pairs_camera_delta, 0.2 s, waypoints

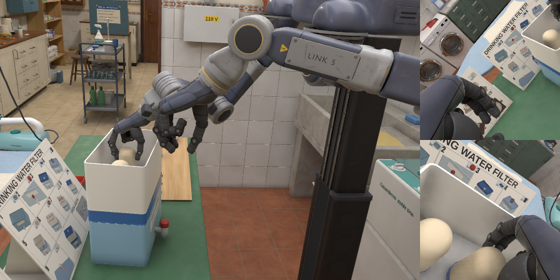R -239 43 1088, -5 93 36, -99 -11 13, 42, tips 15 18 124, 24 75 125, 6 76 125, -10 41 58, -21 40 53. L -52 10 699, -6 93 38, 97 15 -21, 20, tips 15 -30 124, 24 -65 126, 6 -65 126, -10 -40 66, -21 -39 59. Base. Camera 740, 6 -93 -37

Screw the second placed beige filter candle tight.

R: position x=+0 y=-1 z=+0 rotation rx=-1.2 ry=+24.0 rz=+9.9 grip=-15 thumb thumb_x=+2 thumb_y=+16 thumb_z=-3 index index_x=-1 index_y=-10 index_z=-2 middle middle_x=+0 middle_y=-10 middle_z=-3 ring ring_x=+0 ring_y=+1 ring_z=-2 little little_x=+0 little_y=+1 little_z=-2 | L: position x=+0 y=+0 z=+0 grip=+1 thumb thumb_x=+0 thumb_y=+0 thumb_z=+0 index index_x=+0 index_y=+0 index_z=+0 middle middle_x=+0 middle_y=+0 middle_z=+0 little little_x=+0 little_y=+0 little_z=+0 | base forward=+0 left=+0 turn_left=+0.0
